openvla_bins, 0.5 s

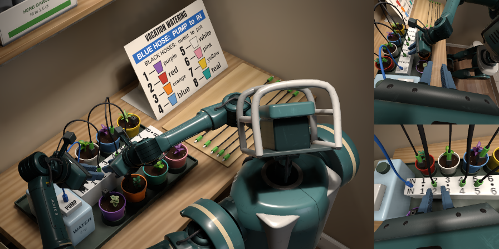R -240 128 1820, -62 26 74, 49 -61 63, 22. L -242 128 1560, 55 13 83, 68 51 -53, 22. Base. Camera 1488, 1 -72 -69

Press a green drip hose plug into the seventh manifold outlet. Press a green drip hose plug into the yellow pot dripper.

203 93 112 110 129 72 50 155 116 162 90 91 143 50 128 128 128
